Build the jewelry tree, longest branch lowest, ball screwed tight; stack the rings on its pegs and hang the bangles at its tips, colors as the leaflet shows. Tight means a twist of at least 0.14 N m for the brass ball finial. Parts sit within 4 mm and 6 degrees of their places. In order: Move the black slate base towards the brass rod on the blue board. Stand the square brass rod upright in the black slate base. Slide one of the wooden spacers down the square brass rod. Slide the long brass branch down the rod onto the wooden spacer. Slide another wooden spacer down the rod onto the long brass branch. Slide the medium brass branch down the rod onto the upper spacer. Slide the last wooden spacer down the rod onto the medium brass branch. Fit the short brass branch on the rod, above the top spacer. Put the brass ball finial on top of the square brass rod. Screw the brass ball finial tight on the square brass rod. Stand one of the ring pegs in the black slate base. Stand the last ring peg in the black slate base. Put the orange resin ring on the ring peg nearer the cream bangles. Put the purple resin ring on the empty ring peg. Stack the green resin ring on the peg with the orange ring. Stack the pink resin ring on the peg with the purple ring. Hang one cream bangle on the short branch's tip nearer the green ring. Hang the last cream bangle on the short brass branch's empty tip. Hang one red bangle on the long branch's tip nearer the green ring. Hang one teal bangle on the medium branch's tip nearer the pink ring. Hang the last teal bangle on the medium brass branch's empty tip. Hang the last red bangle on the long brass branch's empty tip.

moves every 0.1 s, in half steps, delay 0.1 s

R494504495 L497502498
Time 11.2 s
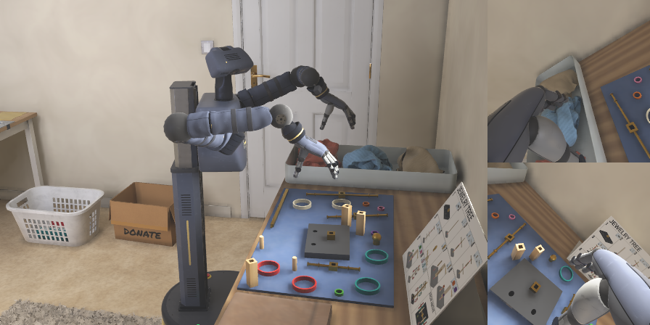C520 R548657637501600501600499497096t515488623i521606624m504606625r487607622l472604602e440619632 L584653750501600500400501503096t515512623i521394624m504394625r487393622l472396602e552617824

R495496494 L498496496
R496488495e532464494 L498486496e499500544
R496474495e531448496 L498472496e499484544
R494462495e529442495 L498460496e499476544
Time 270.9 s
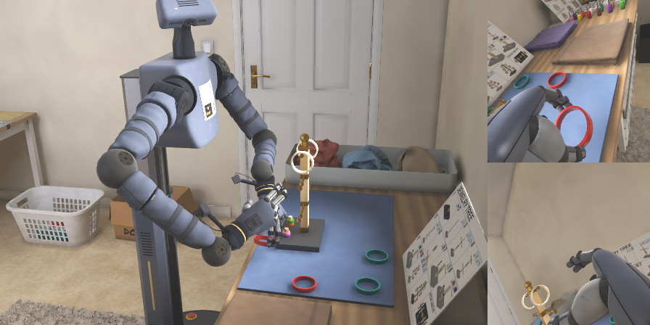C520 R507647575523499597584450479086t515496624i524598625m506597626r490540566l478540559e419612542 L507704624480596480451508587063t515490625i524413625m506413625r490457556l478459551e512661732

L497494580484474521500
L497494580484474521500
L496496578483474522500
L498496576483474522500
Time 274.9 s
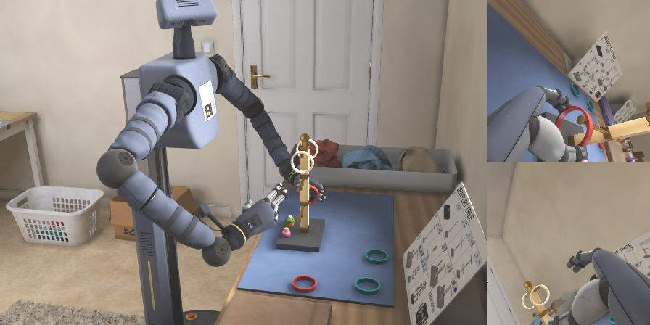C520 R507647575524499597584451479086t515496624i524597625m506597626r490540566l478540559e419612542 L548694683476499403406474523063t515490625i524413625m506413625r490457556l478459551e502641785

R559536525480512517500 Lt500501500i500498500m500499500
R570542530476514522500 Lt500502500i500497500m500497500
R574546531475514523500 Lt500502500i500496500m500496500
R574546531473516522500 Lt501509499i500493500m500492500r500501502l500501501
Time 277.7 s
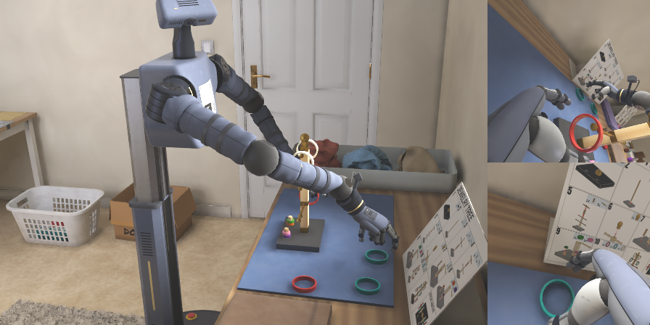C520 R593705611512597521585500448084t515497624i524596625m506597626r490540566l478540559e505621578 L552694695476500403406474523086t515504624i524403626m506402625r490460566l479461559e502636788

R500524500
R501546498501502498500
R500554500
R500548500
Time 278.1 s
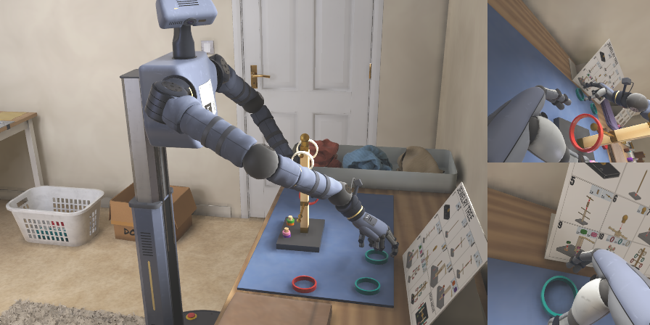C520 R593711611513597521585500447084t515497624i524596625m506597626r490540566l478540559e504625580 L552694695476499403406474523086t515504624i524403626m506402625r490460566l479461559e502636788

R500530500498500499500
hold
hold
Rt500503500i500496500m500497500
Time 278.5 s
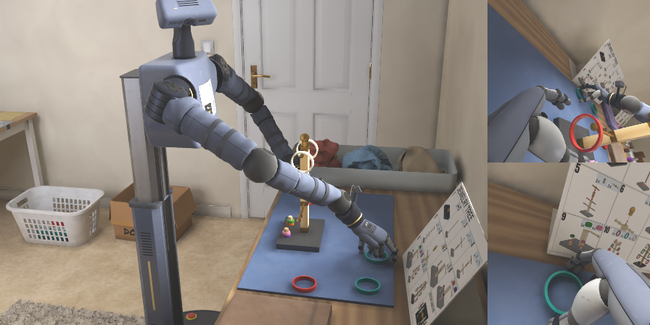C520 R593715611513597520585499447084t515498624i524596625m506597625r490540566l478540559e504629583 L552694695476499403406474523086t515504624i524403626m506402625r490460566l479461559e502636788

Rt500505500i500494500m500495500
Rt500505500i500494500
Rt500505500i500494500m500495500
Rt500505500i500494500m500495500
Rt500505500i500494500m500495500
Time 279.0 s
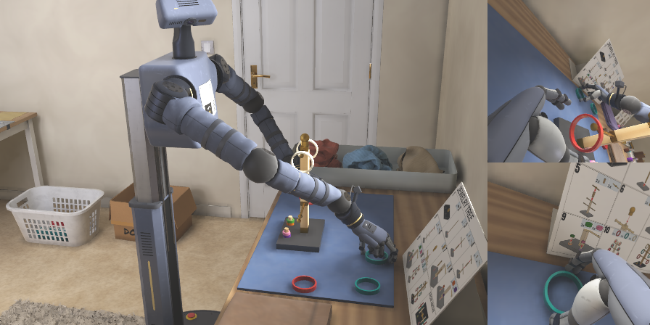C520 R594716611513597520585499447074t515503624i524589625m507594625r490540566l478540559e504629583 L552694695476499403406474523086t515504624i524403626m506402625r490460566l479461559e502636788

Rt500505500i500499500m500495500
Rt500499500m500495500
Rm499495500
Rm499495500
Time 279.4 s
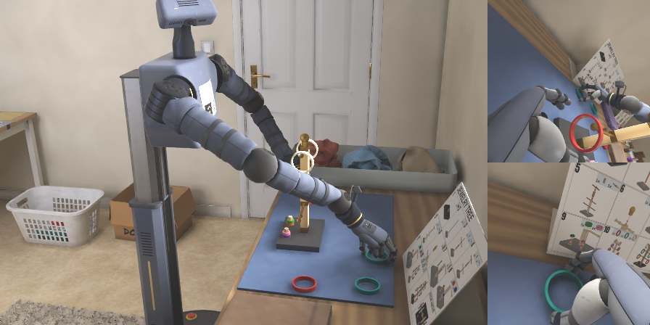C520 R593716611513597520585499447068t515505624i524588625m507589625r490540566l478540559e504629583 L552694695476499403406474523086t515504624i524403626m506402625r490460566l479461559e502636788

Rm499495500
Rm500495500
Rm500495500
Rt500516500i499492500m500494500r500500499l501500499
Rt501533496i499484499m499486498r500500497l501500498
Rt503547489i498477497m499479495l501500497
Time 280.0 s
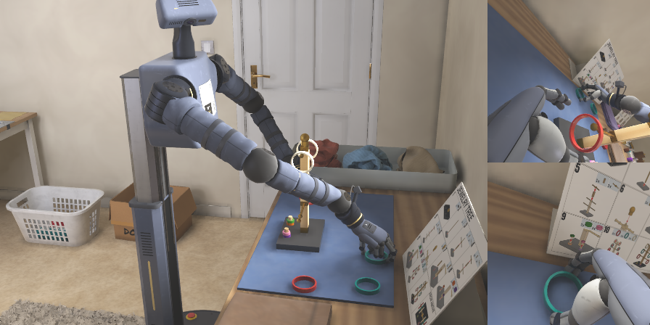C520 R593716611513597520585499447065t515505625i524585625m506586625r490540565l479540559e504629583 L552694695476499403406474523086t515504624i524403626m506402625r490460566l479461559e502636788

Rt504545490m499478495r500500497
Rt504545489i498474496m500476494r500500497l500500498
Rr500500497l500500498
Rr500500497l500500498
hold
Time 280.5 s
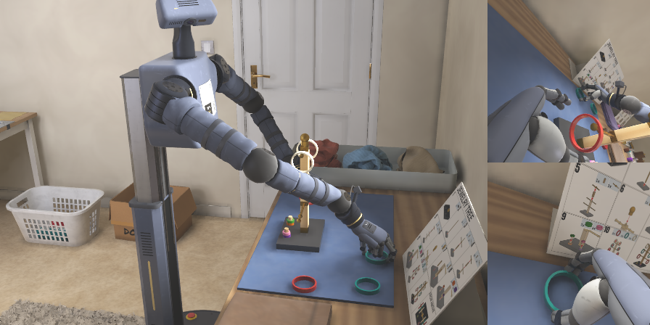C520 R593716611513597520585499447063t515508625i524585625m507585625r490540561l479540555e504629583 L552694695476499403406474523086t515504624i524403626m506402625r490460566l479461559e502636788

R500502500r500501497l500501498
R498482499502500501500e503478482
R496456499504500501500e499460464
R481444498516504499500r499501498l500501498
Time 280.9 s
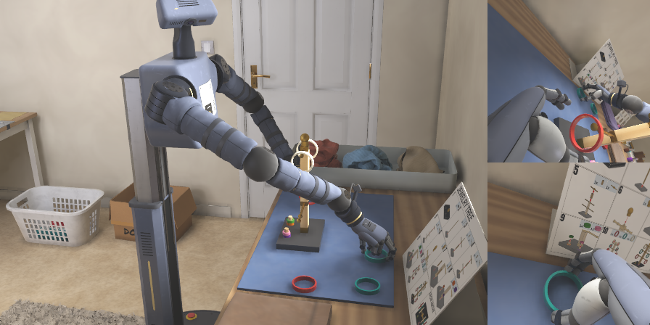C520 R593713611513597521585500447063t515507625i524585625m507585625r490541558l479541553e504627582 L552694695476499403406474523086t515504624i524403626m506402625r490460566l479461559e502636789

R461448495526506499500
R451458495533506500500
R451466495536508499500t505545488r500502499
R452474497537508501500
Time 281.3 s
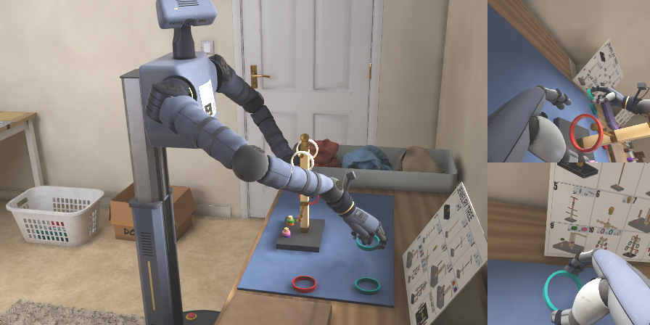C520 R586702611514592536583509445063t515507625i524585625m507585625r490542556l478542551e498621568 L552694695476499403406474523086t515504624i524403626m506402625r490460566l479461559e502636789

R454476498537506501500
R453476499536506499500e451482453
R452476497536508499500e450484457
R454476498534508501500
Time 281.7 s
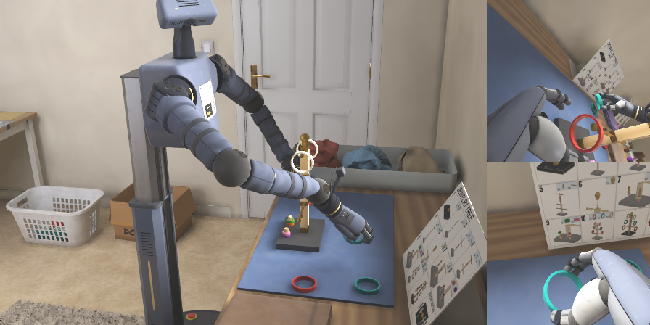C520 R574695611518577561579526445063t516507624i524585625m507585625r490543555l478542551e486620557 L552694695476499403406474523086t515504624i524403626m506402625r490460566l479461559e502636789

R454478498534508501500
R454478498536508499500
R454478498536506499500
R454478498537506501500
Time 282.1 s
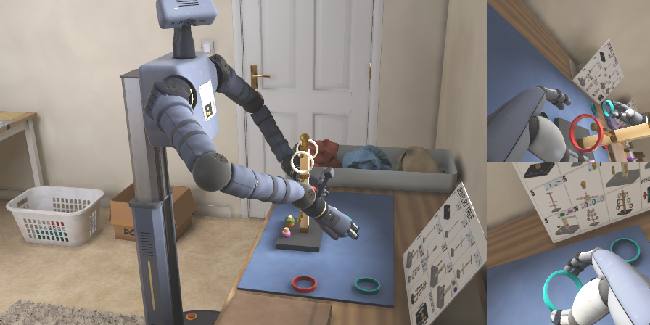C520 R564689611522559578576540448063t516507624i524585625m507585625r490543555l478542551e474619549 L552694695476499403406474523086t515504624i524403626m506402625r490460566l479461559e502636788

R454478498536508499500
R454478501536508499500
R453478502536506499500
R454478501534506501500
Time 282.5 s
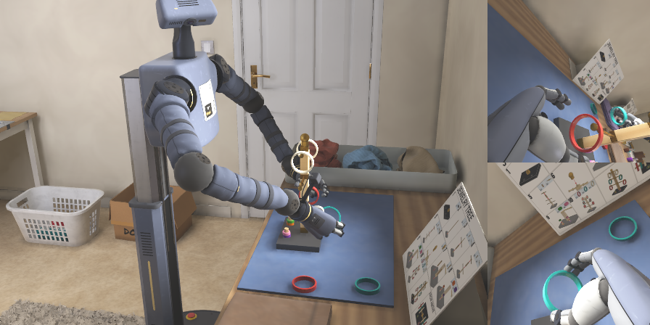C520 R556683611527538588573552455063t516507624i524585625m507585625r490543555l478542551e464616544 L552694695476499403406474523086t515504624i524403626m506402625r490460566l479461559e502636788

R454480501534508501500
R454478501536508499500
R449478504536508499500
R449476504536508499500
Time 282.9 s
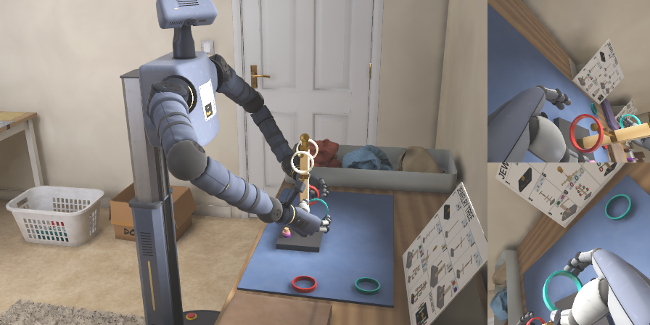C520 R545676611533511594570563468063t516507624i524585625m507585625r490543555l478542551e460608541 L552694695476499403406474523086t515504624i524403626m506402625r490460566l479461559e502636788

R449478504534506501500
R456478509531506499500
R465480516526506499500
R482490527517502500500
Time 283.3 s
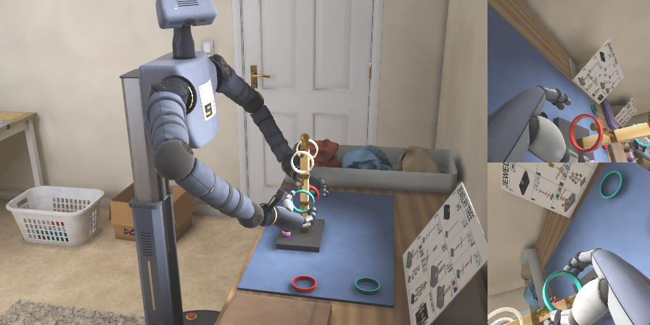C520 R534669613539488591569570480063t516507624i524585625m507585625r490543555l478542551e453607539 L552694695476499403406474523086t515504624i524403626m506402625r490460566l479461559e502636788

R497498533
R503502525
R503502510500500500500
hold
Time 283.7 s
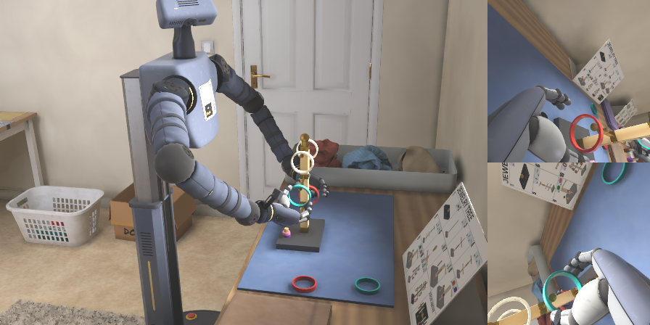C520 R533668618539483591569571484063t516507624i524585625m507585625r490543555l478542551e453609540 L552694695476499403406474523086t515504624i524403626m506402625r490460566l479461559e502636788

hold
R503502512
R506502525
R509502532
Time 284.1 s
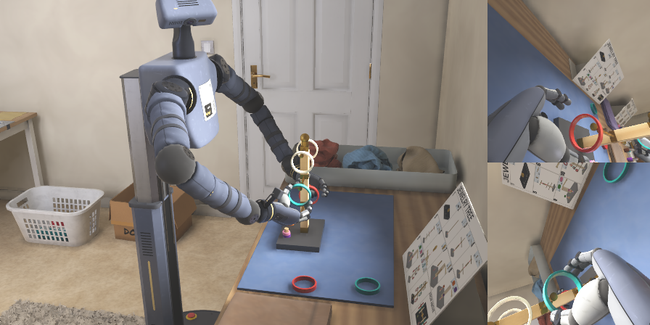C520 R534668620539483590569571484063t516507624i524585625m507585625r490543555l478542551e454610540 L552694695476500403406474523086t515504624i524403626m506402625r490460566l479461559e502636788

R507502530
R506506525
R504512518497502500500
R503516510
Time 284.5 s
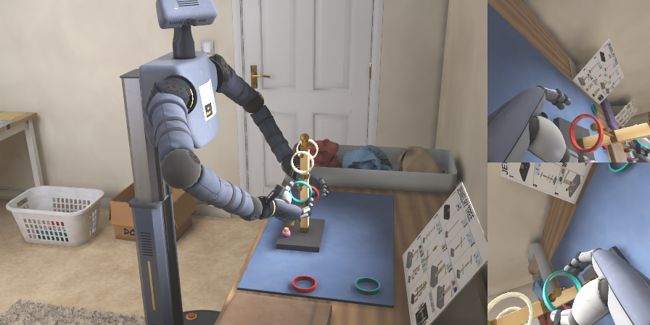C520 R535669626539483590569571483063t516507624i524585625m507585625r490543555l478542551e457613541 L552694695476499403406474523086t515504624i524403626m506402625r490460566l479461559e502636788

R499516504
R500510500
hold
hold
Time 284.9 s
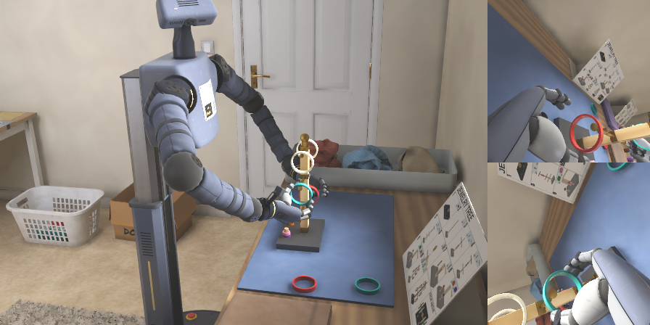C520 R535671627540484590569571482063t516507624i524585625m507585625r490543555l478542551e458615542 L552694695476499403406474523086t515504624i524403626m506402625r490460566l479461559e502636788

Rt502535494i498481498m499482497 L504484518m500501500
Rt501512500i499493500m500494500 L508462536
Rt500499500i500501500m500501500 L515446554
Rt500498500i500502500m500502500 L518440566
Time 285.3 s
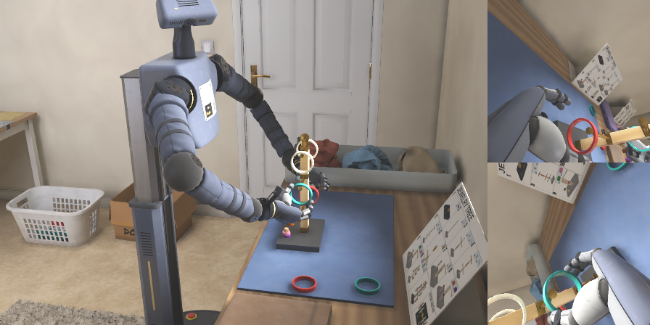C520 R535671627540484590569571482064t516506625i524585625m506585625r490543555l478542551e458615542 L553688700476500403406474523086t515504624i524403626m506403625r490460566l479461559e502632792

Rt500498500i500504500m500503500 L519442577
Rt500497500i500504500m500504500 L518450582
Rt500490499i500511500m500511500r500498504l500499504 L521466579
Rm500511500l500499503 L520482573
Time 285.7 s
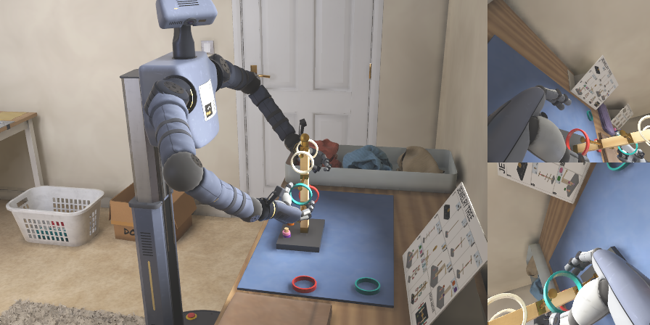C520 R535671627540484590569571482072t516502624i524590625m507590625r490543556l478542551e458615542 L557676717476500403406474523086t515504624i524403626m506403625r490460566l479461559e500619799

Rt500494500i500505500m500506500r500498507l501498506 L515494559
R499502494t500499500r500500504l500499503 L511500541
R491504473r500500502l500500503 L506502522
R486508449t500501500r500500502l500500502
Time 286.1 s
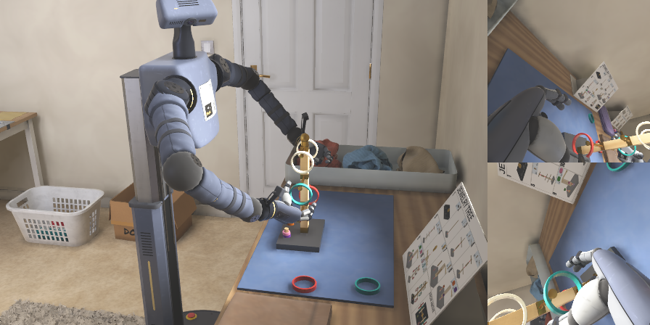C520 R535671626540484590569571482088t515495624i524597625m507598625r490541562l478539557e457615542 L560674729476500403406474523086t515504624i524403626m506403625r490460566l479461559e499614801

R496514432488500503500
R509520429478500506500r500500502
R511514456485500504500t500501500r500500502l501500501
R505508486e482500497
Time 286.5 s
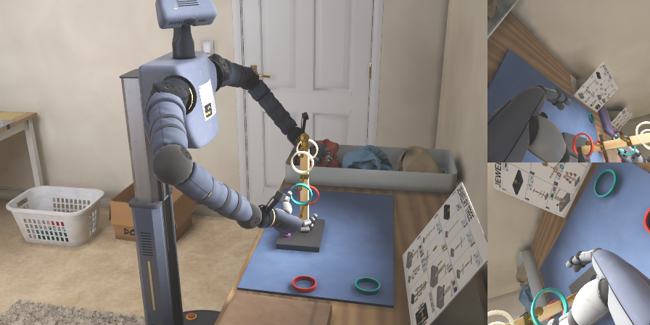C520 R535674612540494591567570475087t515496624i524597625m507598625r490541564l478539558e452609539 L560674729476500403406474523086t515504624i524403626m506403625r490460566l479461559e499614801

Re478510499
Rr500499501e477512500
R505504494493500502500t500501500i499499500m500498500
R521514476480500507500
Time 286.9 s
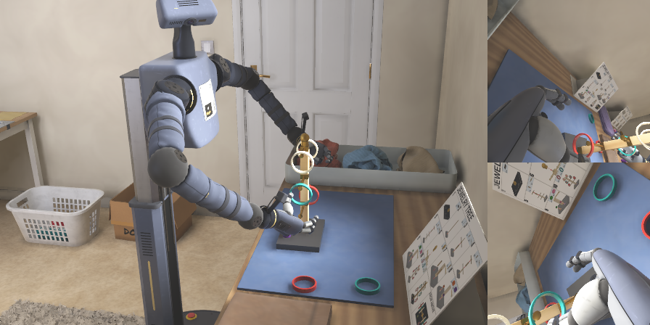C520 R535674612540496592567570474086t515497624i524597625m507598625r490540566l479539559e449611539 L560674729476499403406474523086t515504624i524403626m506403625r490460566l479461559e499614801

R537520465468500509500m500499500
R541522466463502509500
R538522466463502509500
R536522459462502511500
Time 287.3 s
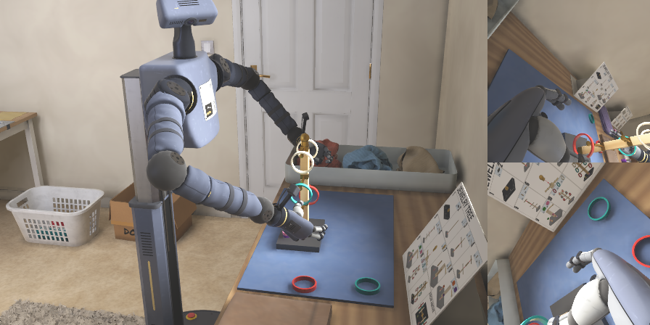C520 R543679605540519590562567458084t516497624i523596625m507596625r490540566l479539559e448613540 L560674729476499403406474523086t515504624i524403626m506403625r490460566l479461559e499614801

R539520462463502509500
R539520465464502511500e529504505
R541520466464502511500
R540520467463502509500
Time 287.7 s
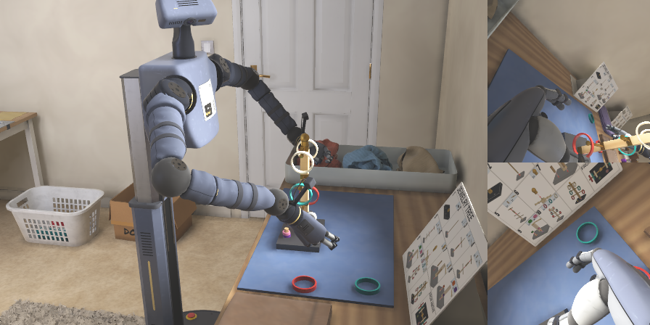C520 R551684596538546580557557440084t516498624i523596625m507596625r490540566l479539559e450618542 L560674729476500403406474523086t515504624i524403626m506403625r490460566l479461559e499614801

R537520471463502509500
R536522469463502509500
R537522468463502509500
R537522471464502511500
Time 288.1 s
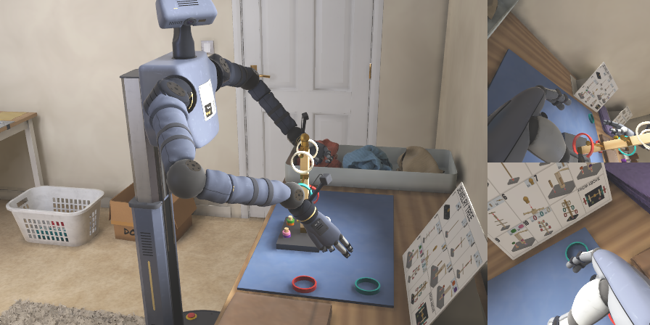C520 R559689589535569563552541426084t516498624i523596625m507596625r490540566l479539559e459621544 L560674729476500403406474523086t515504624i524403626m506403625r490460566l479461559e499614801

R539522472464500511500
R539524469463500509500e556502522
R540524467463502509500
R540526467463502509500
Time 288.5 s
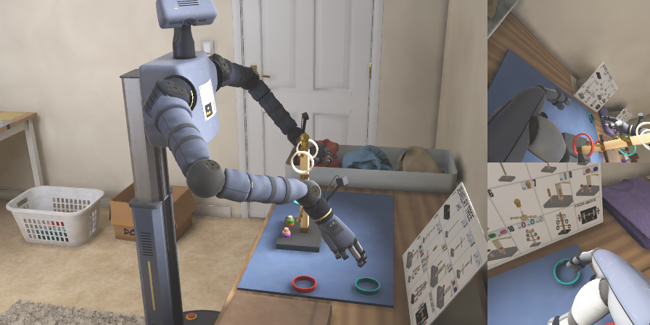C520 R566694582530585544550526417084t516498624i523596625m507596625r490540566l479539559e470623549 L560674729476500403406474523086t515504624i524403626m506403625r490460566l479461559e499614801

R539526472466502509500
R535526474468502509500
R528528476474502508500
R520528483482500504500
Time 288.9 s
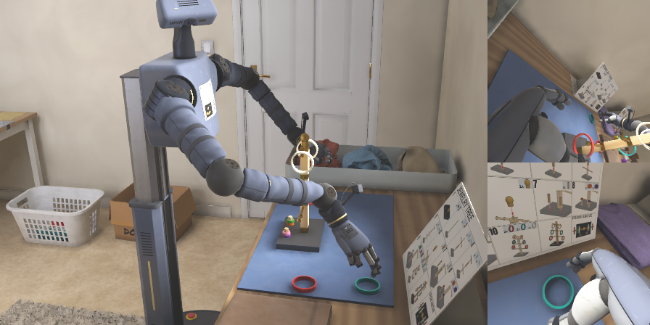C520 R575700574524595520548507412084t516498624i523596625m507596625r490540566l479539559e481626556 L560674729476500403406474523086t515504624i524403626m506403625r490460566l479461559e499614801

R512526491489500502500
hold
hold
hold
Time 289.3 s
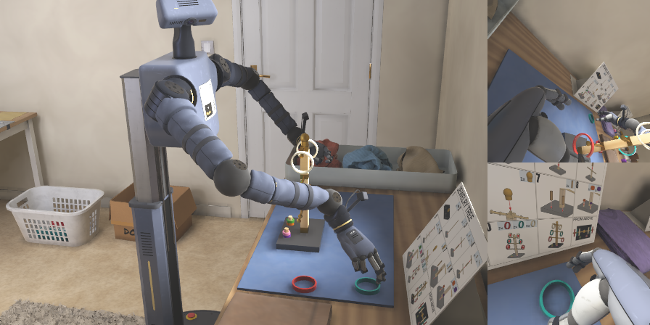C520 R578704572521597511547500412084t516498624i523596625m507596625r490540566l479539559e486628561 L560674729476499403406474523086t515504624i524403626m506403625r490460566l479461559e499614801

hold
R500528500
R500552500500502500500e508516516
R500556500e510516517
R500544500
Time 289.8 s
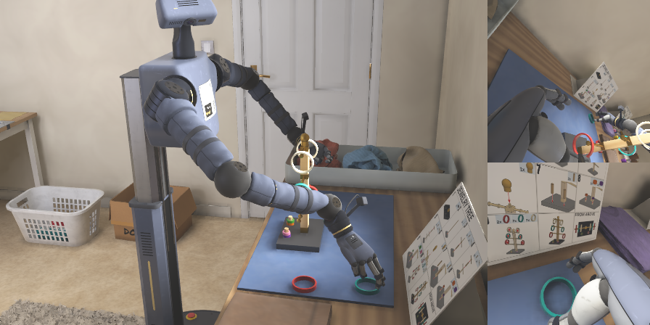C520 R577710572521597511547500412084t516498624i523596625m507596625r490540566l479539559e487630563 L560674729476499403406474523086t515504624i524403626m506403625r490460566l479461559e499614801

R500528500
R500510500
hold
Rt499506500i500496500m500495500
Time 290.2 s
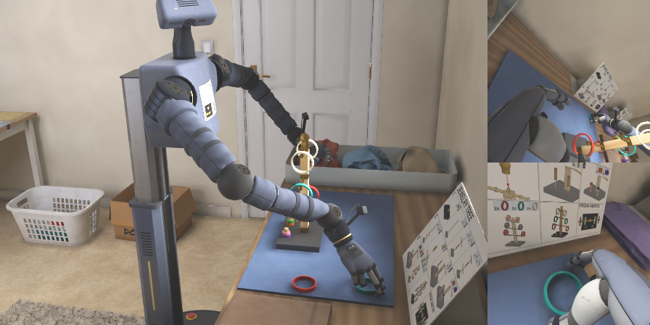C520 R578715572522597511547499412084t516498624i523596625m507596625r490540566l479539559e488633566 L560674729476499403406474523086t515504624i524403626m506403625r490460566l479461559e499614801

Rt499507500i500495500
Rt500507500i500495500
Rt500506500i500495500m499495500
Rt500506500i500495500m499495500
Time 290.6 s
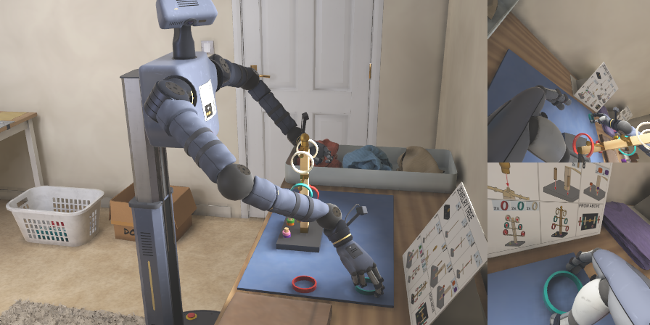C520 R578716571522597511547499412074t515504624i523592625m507593625r490540566l479539559e487633565 L560674729476499403406474523086t515504624i524403626m506403625r490460566l479461559e499614801

Rt500506500i500495500m499495500
Rt500501500i501500500m500495500
Rm500495500
Rm500495500
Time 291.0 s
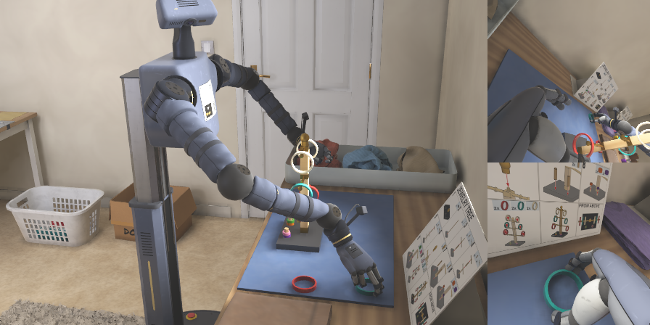C520 R578716571522597511547499412067t515507624i524589625m506589625r490540566l479539559e487633565 L560674729476499403406474523086t515504624i524403626m506403625r490460566l479461559e499614801

Rt501510500i499495500m500496500r500500499
Rt502528497i499486500m500489499r500500497l500500498
Rt503543491i498479499m499481497
Rt503545488i498476498m499478496r500500497l501500497
Rt503545487i498474497m499476495r500500497
Rr500500497l501501498
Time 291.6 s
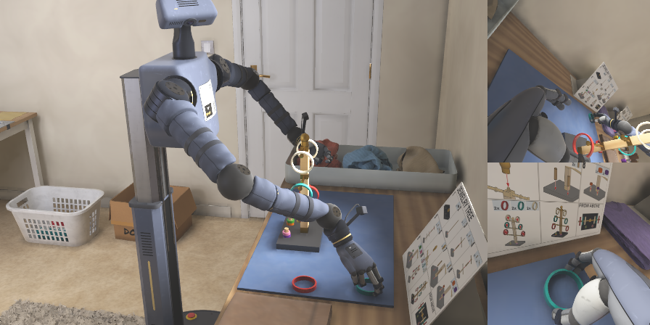C520 R578716571522597511547499412063t515511624i524588625m506588625r490540563l479540557e487633565 L560674729476499403406474523086t515504624i524403626m506403625r490460566l479461559e499614801

Rr500500497l500500498
Rr500500497l500500498
R498500499
R494478501r500501497l500501498
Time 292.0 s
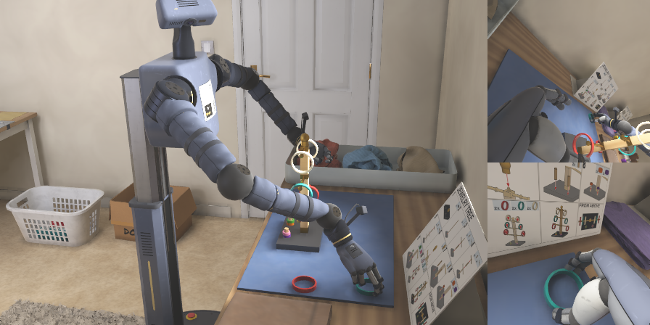C520 R578716572522597511547500412062t515511624i524588625m506588625r490540560l479540554e487633565 L560674729476499403406474523086t515504624i524403626m506403625r490460566l479461559e499614801

R483456502
R449460511500498500500
R413476522500496500500t504544487r499501499l500501499e441476445
R395492526502494501500e433480449
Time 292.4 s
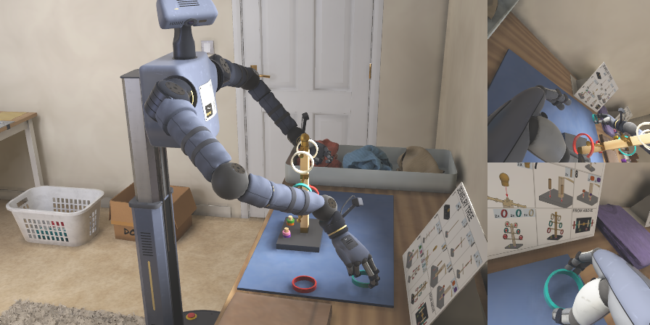C520 R572708573522597511547499412062t514511625i524588625m506588625r490541557l479541552e482630559 L560674729476499403406474523086t515504624i524403626m506403625r490460566l479461559e499614801

R392500526502494501500e431488458
R392504526r500502499l500500499e432490464
R392504526500496500500e436488469
R392504526500494500500e438486473
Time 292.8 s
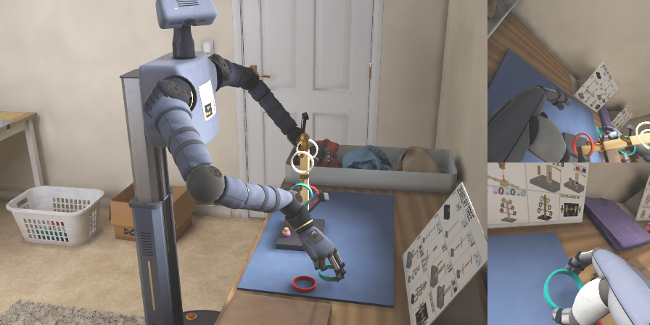C520 R549707578521597512550500413062t515511625i524588625m506588625r490542556l478542551e468627550 L560674729476499403406474523086t515504624i524403626m506403625r490460566l479461559e499614801

R392504526502494501500e441484475
R393506532502494501500
R398504538500492500500
R404504548500490500500
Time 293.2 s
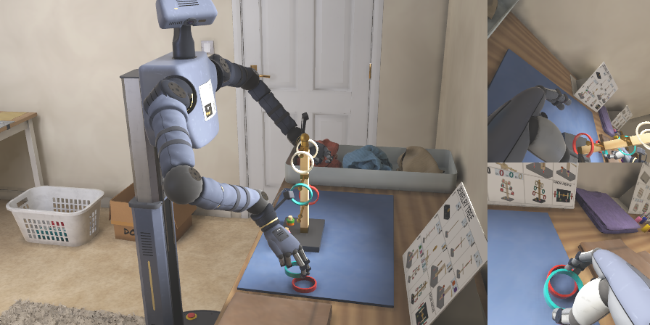C520 R525707585521597513554500416062t515511625i524588625m506588625r490543556l478541551e455625545 L560674729476499403406474523086t515504624i524403626m506403625r490460566l479461559e499614801

R408504558502488501500e471504498
R418504571502486501500e486514505
R431504581500484500500e496530515
R447504593500482500500e511546526
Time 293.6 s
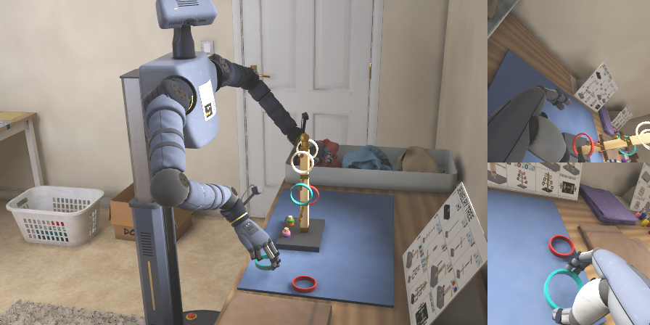C520 R505707597520597515561500421062t515511625i524588625m506588625r490543556l478541551e448627545 L560674729476499403406474523086t515504624i524403626m506403625r490460566l479461559e499614801

R464504601499480502500e526556535
R480504605499478502500e538562546
R495504609500478500500e545562554
R508504609502478501500e551560561
